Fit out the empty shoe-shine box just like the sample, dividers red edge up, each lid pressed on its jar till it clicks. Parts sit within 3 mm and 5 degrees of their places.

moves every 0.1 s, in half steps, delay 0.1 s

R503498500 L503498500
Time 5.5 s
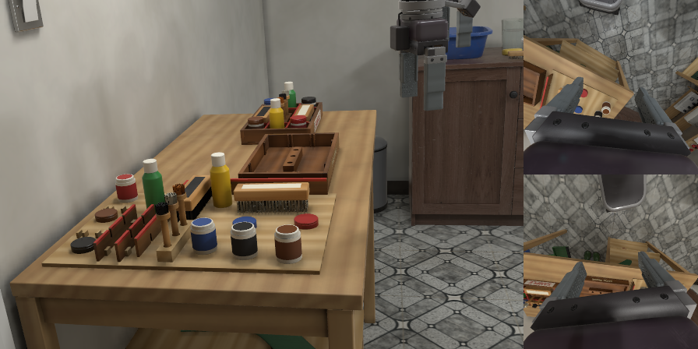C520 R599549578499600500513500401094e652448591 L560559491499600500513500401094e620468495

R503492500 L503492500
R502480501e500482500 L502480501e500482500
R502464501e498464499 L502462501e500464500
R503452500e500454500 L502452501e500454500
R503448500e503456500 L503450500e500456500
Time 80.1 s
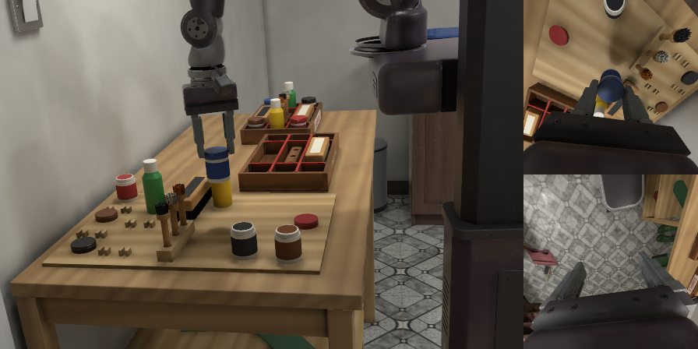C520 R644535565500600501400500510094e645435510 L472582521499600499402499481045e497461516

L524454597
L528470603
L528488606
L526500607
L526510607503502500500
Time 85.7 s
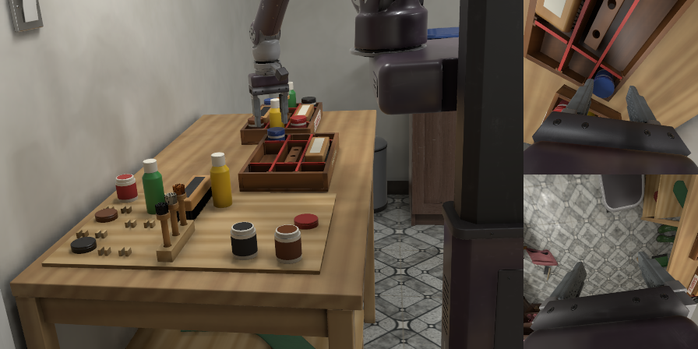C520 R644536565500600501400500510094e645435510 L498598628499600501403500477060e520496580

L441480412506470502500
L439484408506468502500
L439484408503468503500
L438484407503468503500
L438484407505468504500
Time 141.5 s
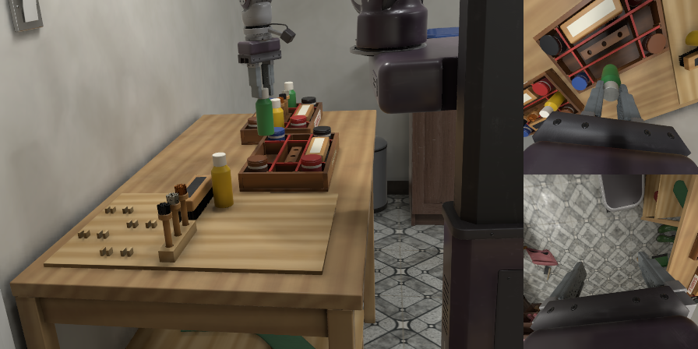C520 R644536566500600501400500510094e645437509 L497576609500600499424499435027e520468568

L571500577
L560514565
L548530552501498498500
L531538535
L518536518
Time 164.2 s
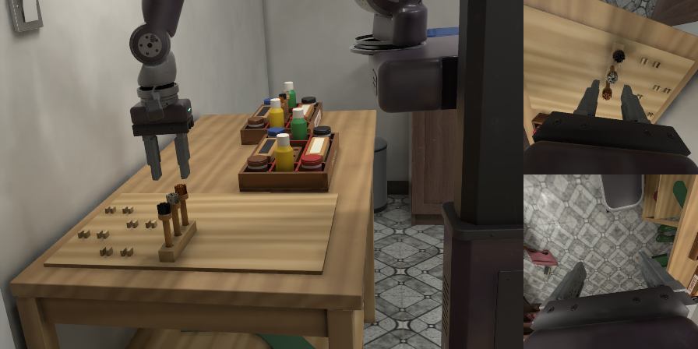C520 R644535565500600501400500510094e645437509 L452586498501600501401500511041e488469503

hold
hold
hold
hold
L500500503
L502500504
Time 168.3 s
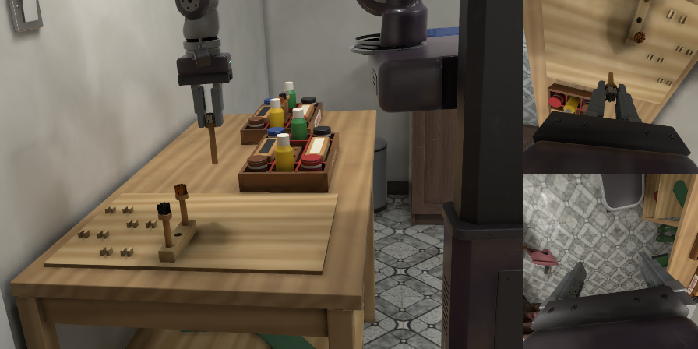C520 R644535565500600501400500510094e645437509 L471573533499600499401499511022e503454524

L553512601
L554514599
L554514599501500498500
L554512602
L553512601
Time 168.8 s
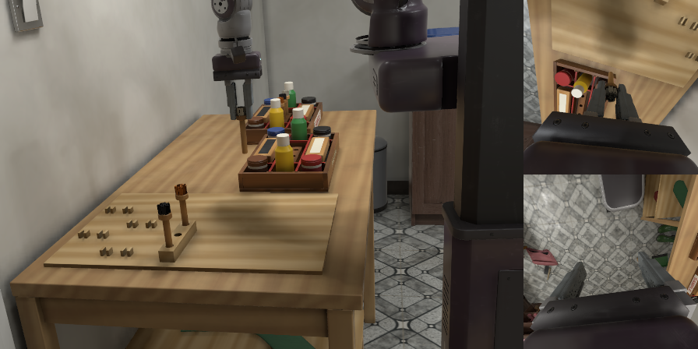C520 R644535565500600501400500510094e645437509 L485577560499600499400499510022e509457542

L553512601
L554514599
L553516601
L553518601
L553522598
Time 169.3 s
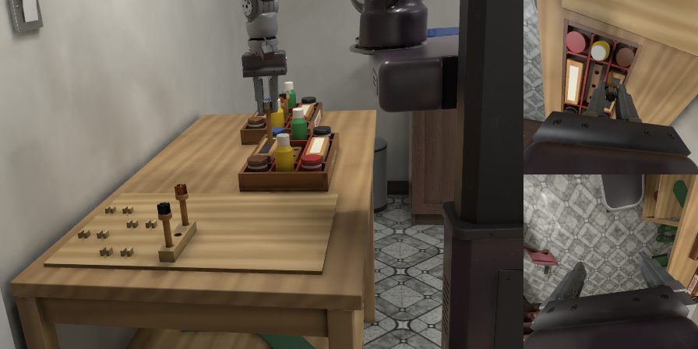C520 R644536565500600501400500510094e645437509 L499581586500600499400500510022e518463558

L549528593502498501500
L546532587
L538526570
L528518548
L514508523
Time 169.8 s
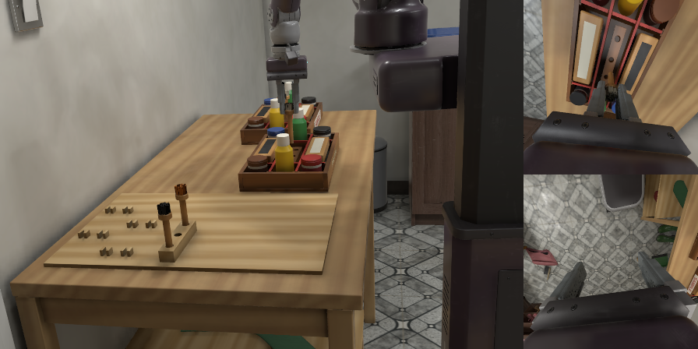C520 R644536566500600501400500510094e645437509 L511588609499600499400499509022e526474572

L505502507
hold
hold
hold
hold
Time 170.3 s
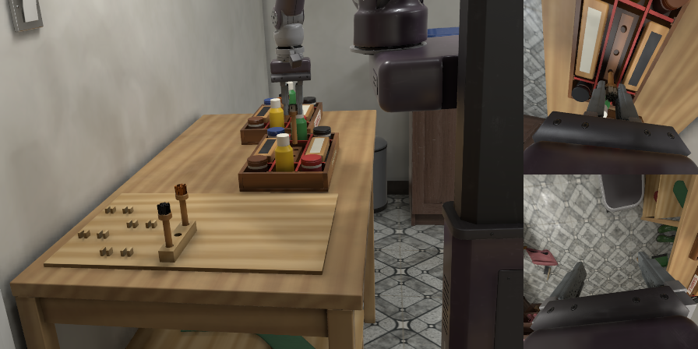C520 R644536565500600501400500510094e645437509 L513589612500600500400499509022e527476574

hold
L501498496
hold
hold
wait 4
L501506498
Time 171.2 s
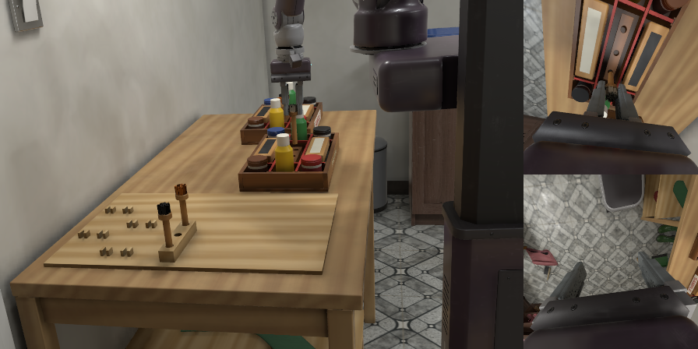C520 R644536565500600501400500510094e645437509 L513590612499600500400499509022e527476574

L502516501
L502518501
L503514500
L503512497
L501508498
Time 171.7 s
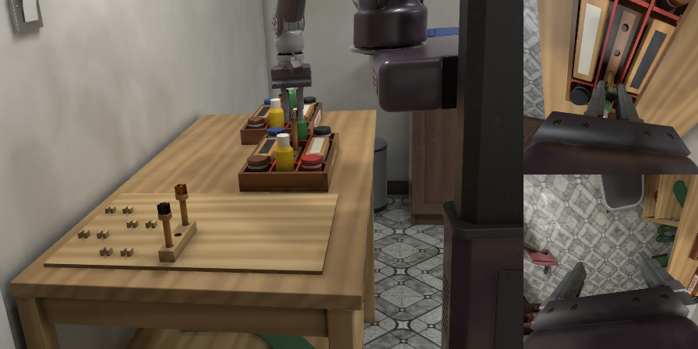C520 R644536566500600501400500510094e645437509 L513594613500600500400500509022e527479576

L501504498
hold
hold
hold
L501510498
L501520498
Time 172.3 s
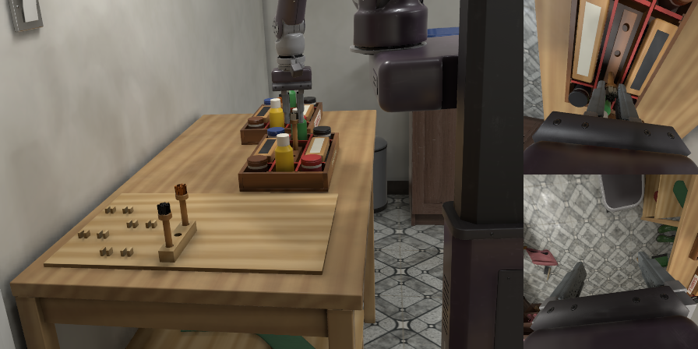C520 R644536565500600501400500510094e645437509 L513595613499600500400499509022e527480576

L500522497
L500516497
hold
L501500498500500500512
hold
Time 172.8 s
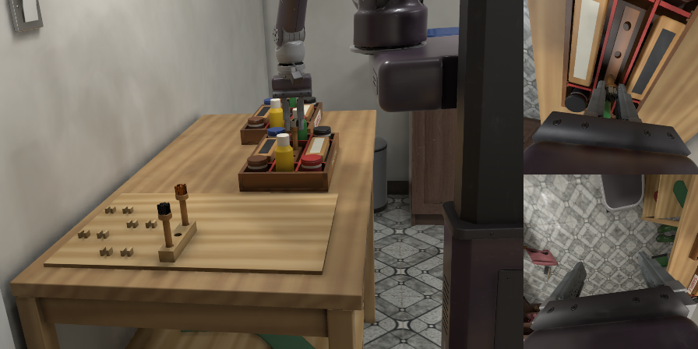C520 R644536565500600501400500510094e645437509 L513599613500600500400500509022e526483577

hold
hold
hold
hold
hold
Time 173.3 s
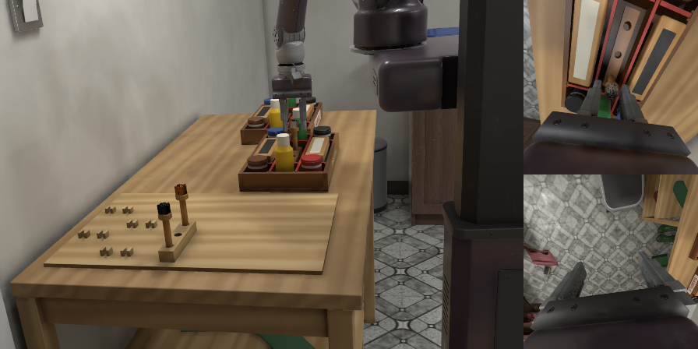C520 R644536565500600501400500510094e645437509 L513600613500600500400500509034e526484578

hold
hold
hold
hold
hold
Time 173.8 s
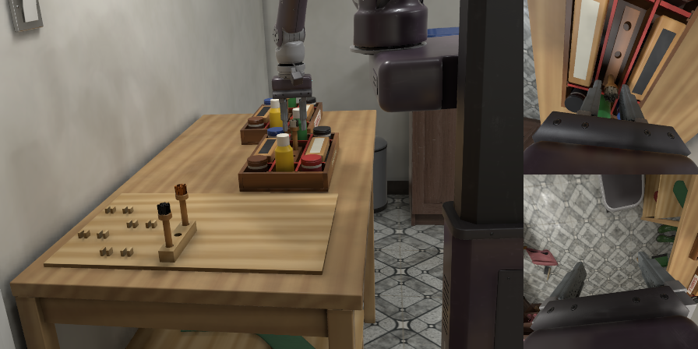C520 R644536565500600501400500510094e645437509 L513600613500600500400500509034e526484578

L501492498
L500468497
L498444490500500500506
L491440474
L481450457
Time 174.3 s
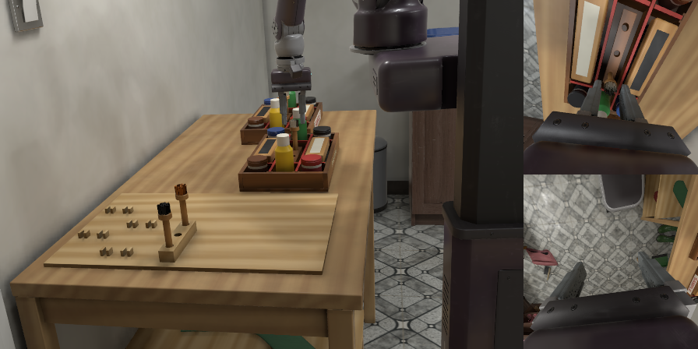C520 R644536566500600501400500510094e645437509 L513594612500600500400500509034e527479575

L468468433500498500500
Re500502500 L461482411e465460462
L456490401500498500500
L453492399
L453494396498498499500
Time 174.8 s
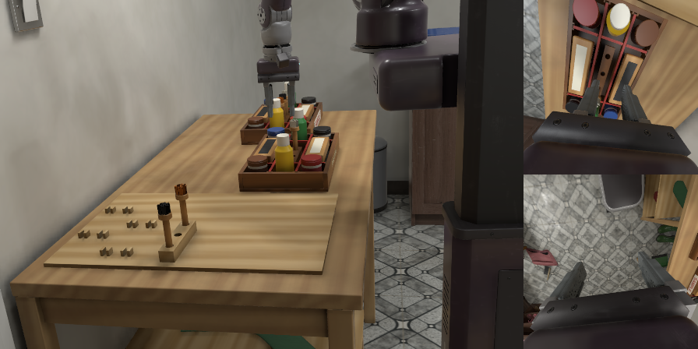C520 R644535565500600501400500510094e645437509 L504586594500600501400500508040e520467565

L454494397
L454496397
L454498397499498502500
L453500396499496502500
L453500396
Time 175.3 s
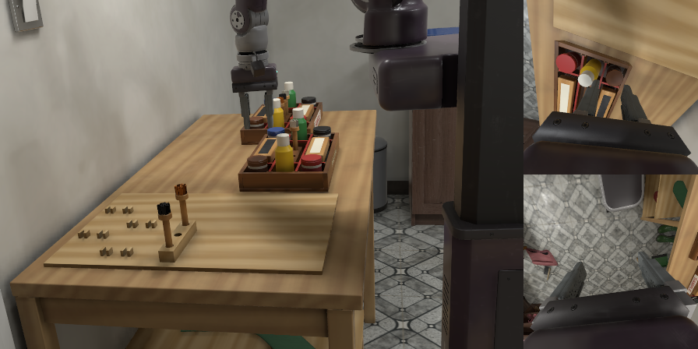C520 R644536565500600501400500510094e645437509 L492585570500600501400500507040e508463550

L454500397
L453500399497498500500
L453500399
L453500399499498502500
L454500397499498502500
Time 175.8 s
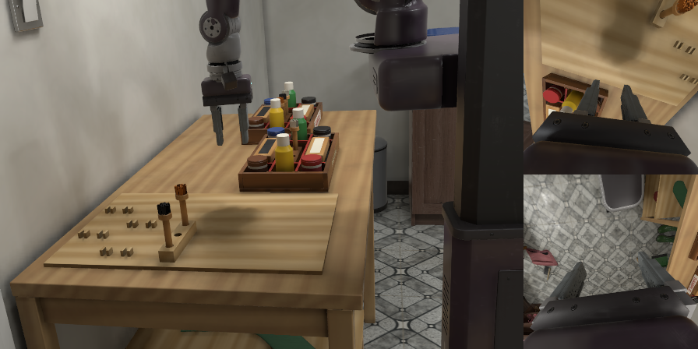C520 R644535565500600501400500510094e645437509 L477586541500600501400500505040e497462532

L453500396499496502500
L451500397
L451500397
L453500399497498500500
L453500399
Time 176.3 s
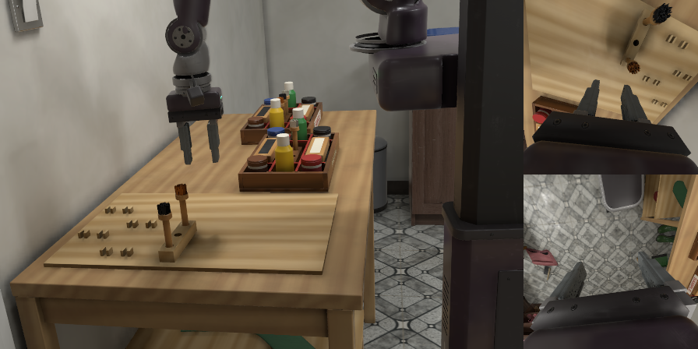C520 R644535565500600501400500510094e645437509 L463586514500600501400500503040e491465513

L453500401499498502500
L458500408499498502500
L466500426
L476500448
L487500473
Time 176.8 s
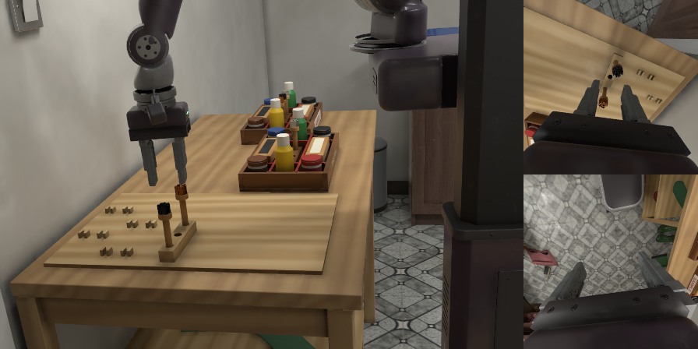C520 R644535565500600501400500510094e645437509 L451586491500600501400500501040e487470497

hold
hold
hold
hold
L503498500500498500500
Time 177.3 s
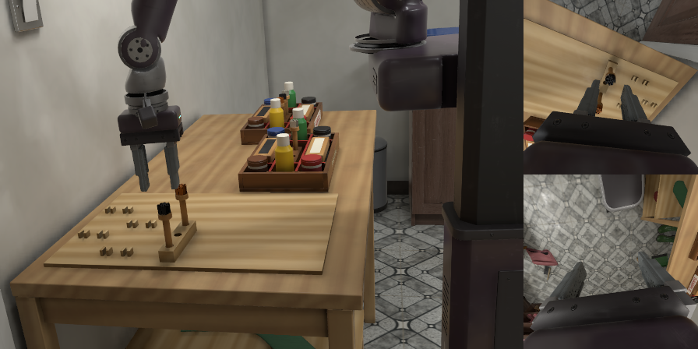C520 R644535565500600501400500510094e645437509 L449586487500600500400500501040e487471495

L503498503
hold
hold
hold
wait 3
Re499512492 L503522500
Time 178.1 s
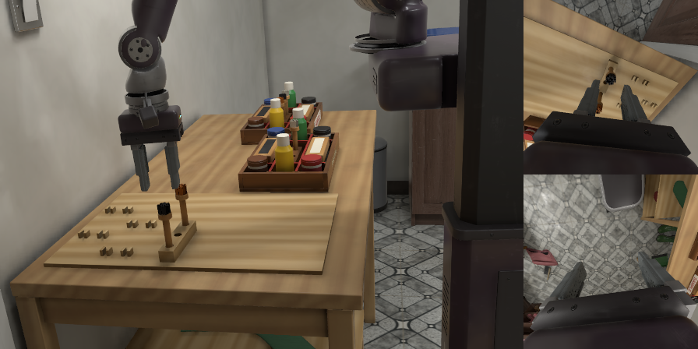C520 R644535565500600501400500510094e645437509 L449586487500600500400500500040e487471495

L501544498
L501552498
L501544498
L504536501
L502524501
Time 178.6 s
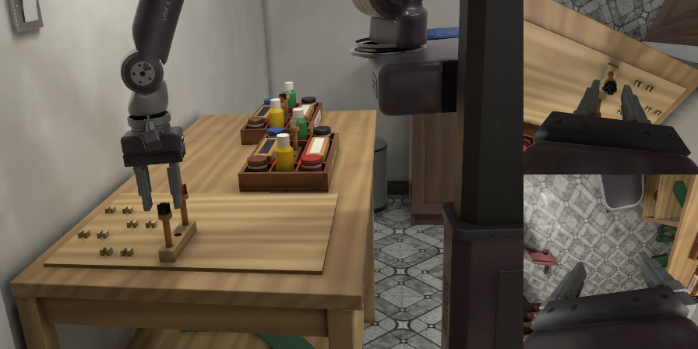C520 R644535565500600501400500509094e645439508 L450597487501600500400501500040e484479494

L502512501
hold
hold
L502498501500500500460
hold
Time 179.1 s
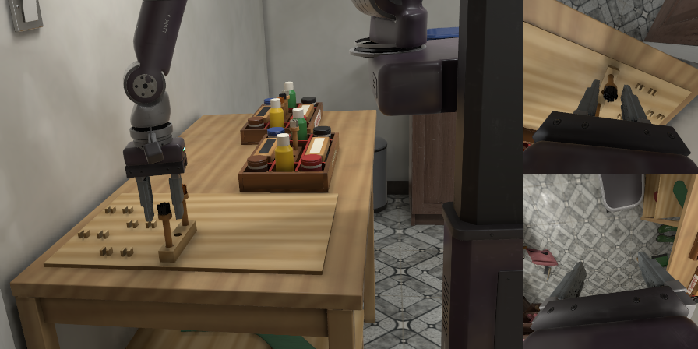C520 R644535565500600501400500510094e645439508 L449600487500600500400500500040e483482494

hold
hold
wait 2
L503464500
L503432503
L508412509
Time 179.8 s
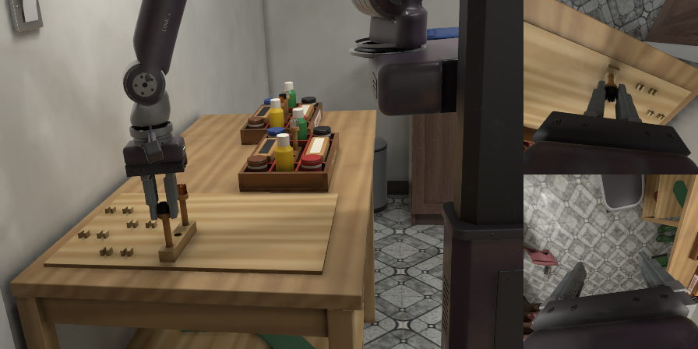C520 R644535565500600501400500510094e645439508 L450600487500600500400500500023e483480494

L514408523
L525414545
L538426567
L543442582
L548454591501502498500
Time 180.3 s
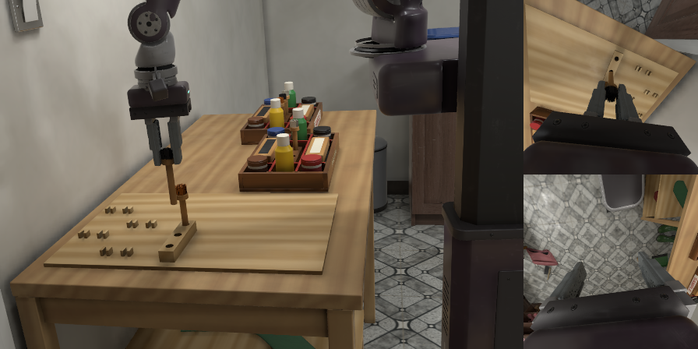C520 R644535565500600501400500510094e645439508 L453578494499600500400499500023e494462502

L551474594
L553490598
L554498599
L554500599500500500500
L554502599
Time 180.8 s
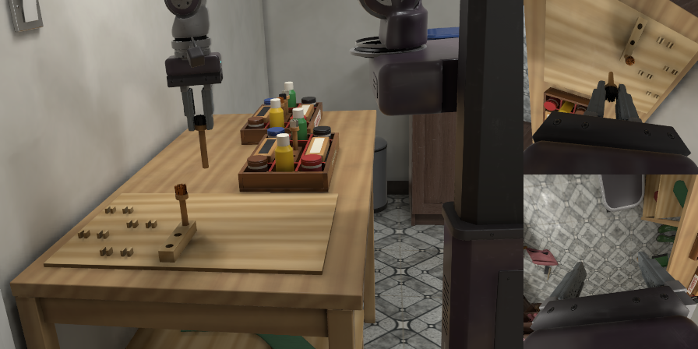C520 R644535565500600501400500510094e645439508 L466570518499600500400499501023e503453516

L554504599501502498500
L554504599
L556504598
L556502598
L553502598
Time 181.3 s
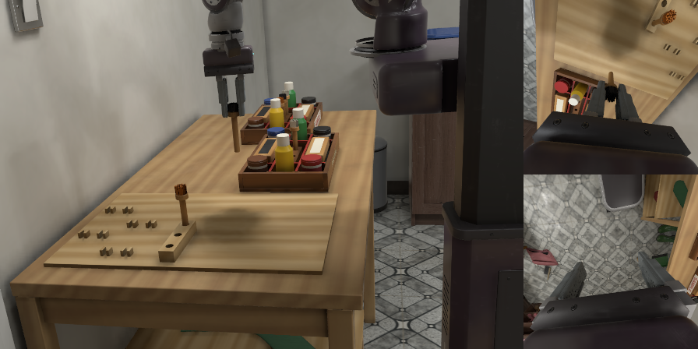C520 R644535565500600501400500510094e645439508 L480571544499600499400499502023e510452532

L553504598
L553506598
L553514598
L552526595
L549538590
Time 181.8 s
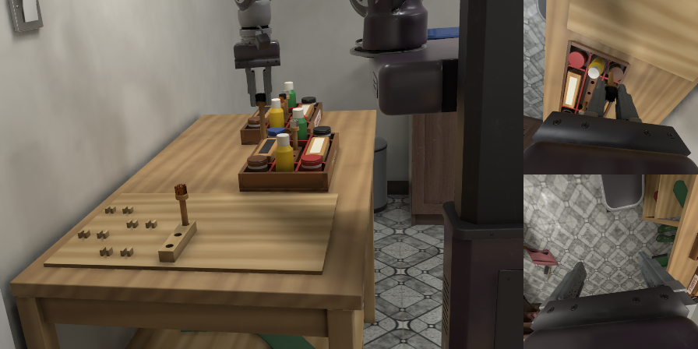C520 R644535565500600501400500510094e645439508 L494573570500600499400500502023e518455547

L546548587503502500500
L544552583
L543548576
L534538561
L524526542
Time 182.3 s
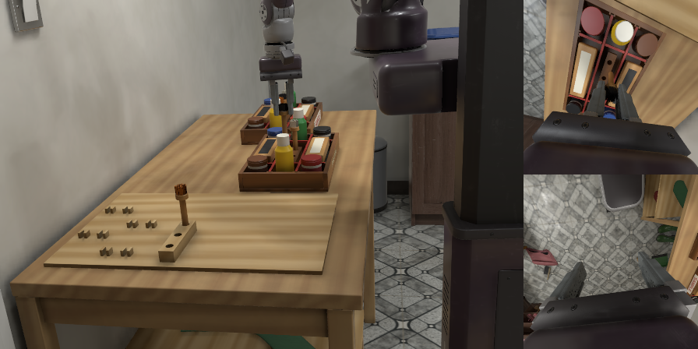C520 R644536565500600501400500510094e645439508 L508586595500600499400500503023e523468565

L514514520
L506504505500500500500
hold
hold
hold
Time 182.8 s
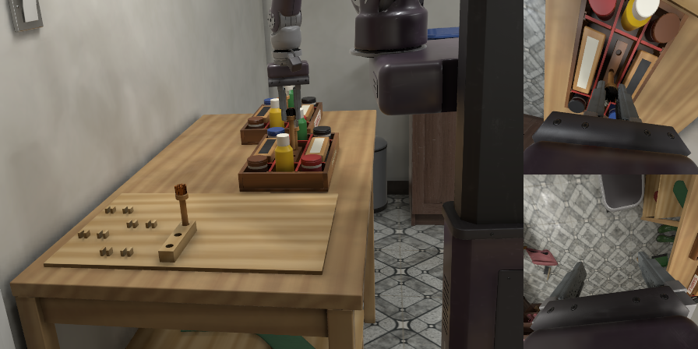C520 R644535565500600501400500510094e645439508 L511590601500600500400500503023e525472569

hold
hold
L501496496
hold
hold
L500498497
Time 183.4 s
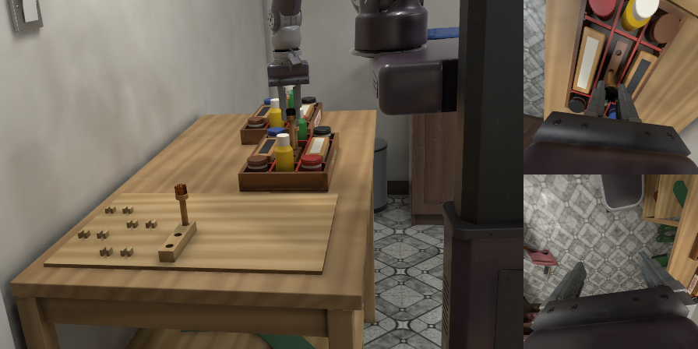C520 R644536565500600501400500510094e645439508 L511589601500600500400500503023e525472569

hold
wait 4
L501510498
L501520498
L500520497
L500514497
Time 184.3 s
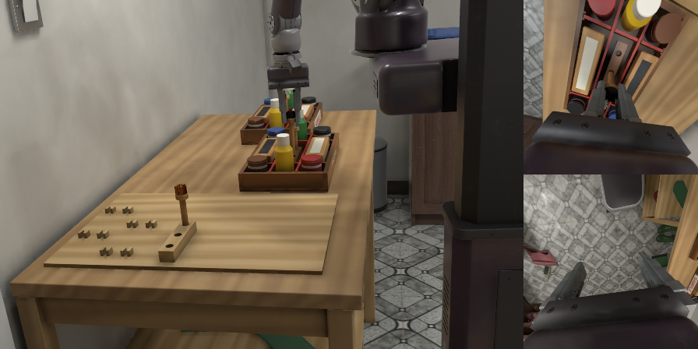C520 R644536565500600501400500510094e645439508 L511591600500600499400500503023e524474570

L501510498
L501508498
L501506498
hold
hold
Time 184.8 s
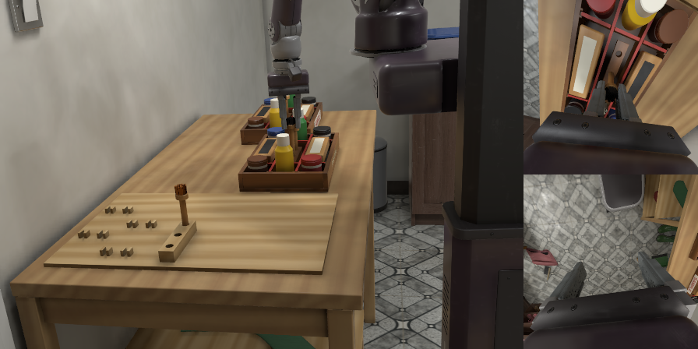C520 R644536565500600501400500510094e645439508 L511595601500600500400500503023e524476571

hold
L501508496
L501518496
L501520498
L501516498
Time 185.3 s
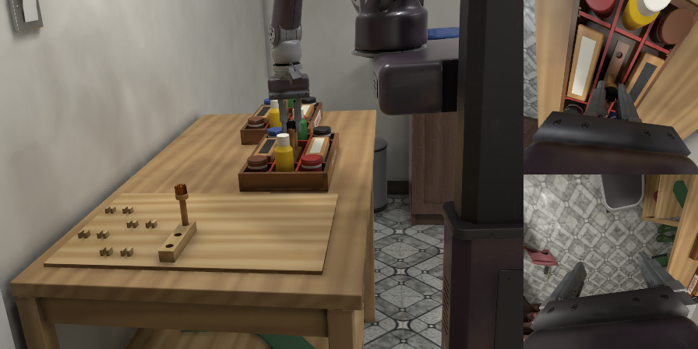C520 R644536565500600501400500510094e645439508 L511598600500600500400500503023e523478572

L501508498
L501500498502500501512
hold
hold
hold
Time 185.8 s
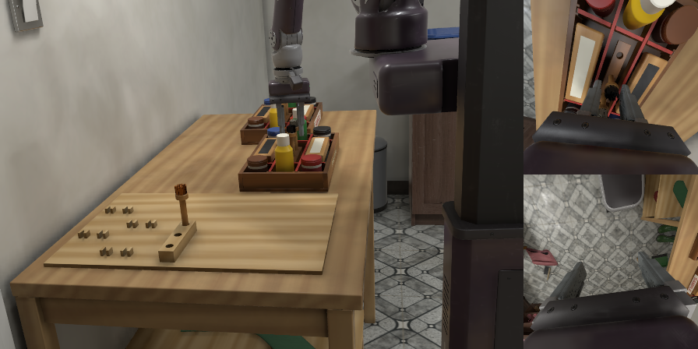C520 R644536565500600501400500510094e645439508 L511600600500600500400500503035e523480573

hold
hold
hold
hold
hold
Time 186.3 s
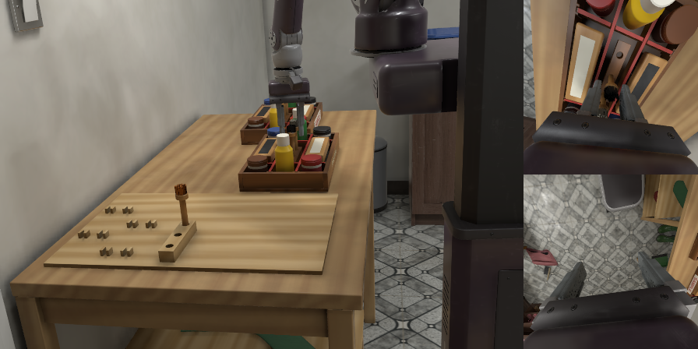C520 R644536565500600501400500510094e645439508 L511600600500600500400500503035e523480573

hold
L500468494
L496440489500500500506
L488436474
L477450456
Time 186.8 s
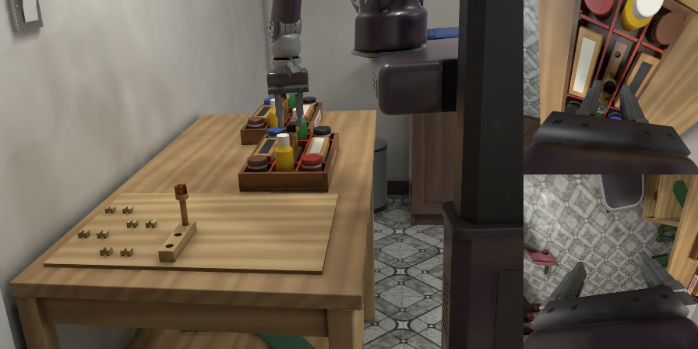C520 R644536566500600501400500510094e645439508 L510594600499600500400499503036e524475570

L464466432
L451480413498498499500
L444488402
L444492399
L446496398
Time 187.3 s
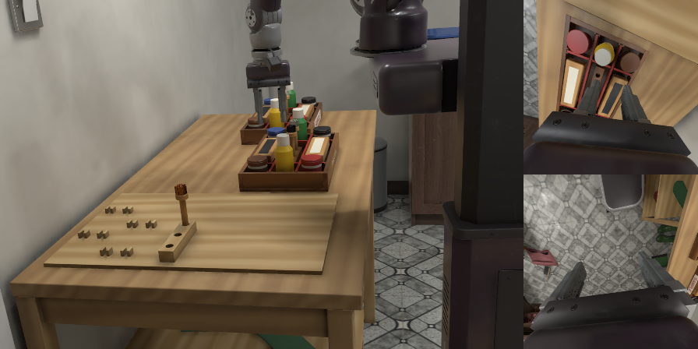C520 R644536565500600501400500510094e645439508 L498586579500600501400500502041e516465558

L444498399500498500500
L446498398
L443498398
L444500399
L444500399499498502500
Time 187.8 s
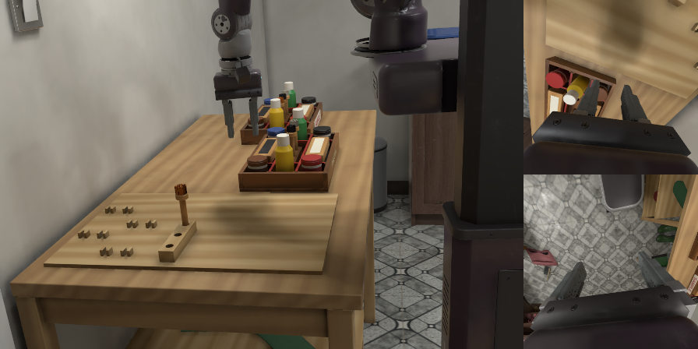C520 R644535565500600501400500510094e645439508 L483585556501600501400501501041e504463541

L444500399
L444500399
L443502401496498502500
L443500401
L444500402499498502500
